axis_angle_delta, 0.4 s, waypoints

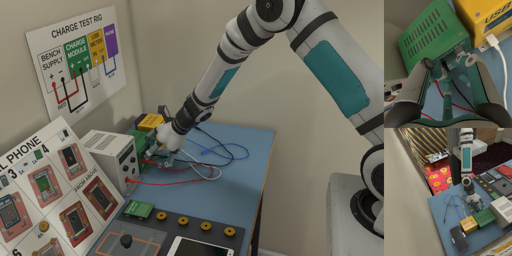R 704 -271 44, 64 1 -77, -77 -1 -64, 27, tips 0 -1 127, 24 -9 145, 19 25 141, -20 25 141, -23 -9 146. Base. Camera 272 520 647, 30 -81 -50, -94 -33 -4

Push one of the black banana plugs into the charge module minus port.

position: 0.0 0.0 -0.1; rotation: 0.95 0.31 0.04 0.1; gripper: 2.7; thumb: 0.0 0.0 0.0; index: 0.3 0.6 0.3; middle: 0.0 0.0 0.0; ring: 0.0 -0.1 0.0; little: -0.6 0.4 0.3
base: 0.0 0.0 0.0
